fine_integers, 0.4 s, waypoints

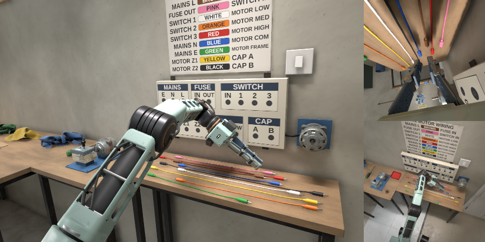R 682 -179 69, 5 -76 -64, 100 5 1, 19. Base. Camera -86 -352 412, 83 50 -23, 50 -86 -6
68211,-17928,6916,16536,17359,-7591,1872,0,0,0

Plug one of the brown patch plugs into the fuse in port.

69824,-17916,3716,16522,17377,-7600,1873,2,-12,0
